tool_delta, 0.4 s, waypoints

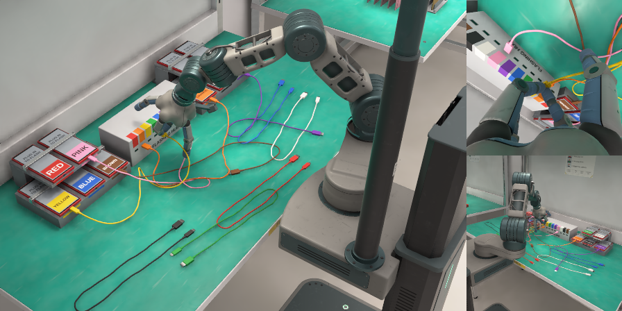R -199 1088 1407, -40 87 28, -57 0 -82, 0, tips 0 -10 157, 94 0 157, 0 5 158, -93 0 157. Base. Camera 1201, 0 64 77, 100 0 0

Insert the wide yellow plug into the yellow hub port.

R526498530500502500501t500515491i502500499m500476484r497500499 B500500500
